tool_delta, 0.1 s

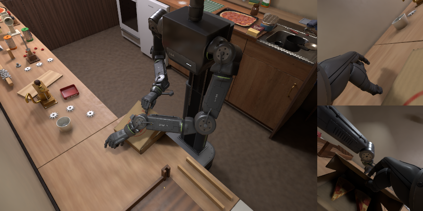R -65 860 759, -27 75 -61, -45 -66 -61, 0, tips 13 29 103, 14 47 103, 5 37 55, -8 34 51, -18 33 45. L -230 923 600, -31 94 -14, 87 34 35, 48, tips 13 2 104, 13 -81 105, 5 -37 62, -8 -34 56, -18 -33 50. Base. Camera 970, 0 73 69, 100 1 0

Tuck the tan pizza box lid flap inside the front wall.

R501487503503499500500t501499500i500502501m500500499r500500498l500500499 L500500500500500500499t500500500i500501500m500500500r500500500l500500499 B500500500
